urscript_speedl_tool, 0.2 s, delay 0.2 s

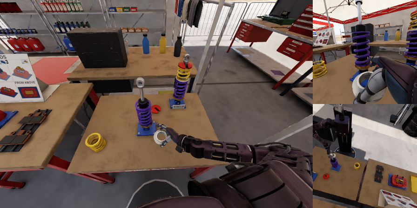R 16 542 249, -75 66 -1, -19 -21 96, 81, tips 6 -5 104, 21 112 91, 3 104 103, -14 88 100, -27 96 80. Base. Head -17 48. Camera 1374, 0 74 67, 100 0 0

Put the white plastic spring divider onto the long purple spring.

speedl(in_tool([0.127, 0.116, -0.171, 0.03, 0.02, -0.04]), a=5)
rq_move(0)
set_thumb([0.000, 0.000, 0.000])
set_index([0.000, 0.000, 0.000])
set_middle([0.000, 0.000, 0.000])
set_ring([0.000, 0.000, 0.000])
set_little([0.000, 0.000, 0.000])
set_base([0.000, 0.000, 0.00])
set_head([0.00, 0.00])
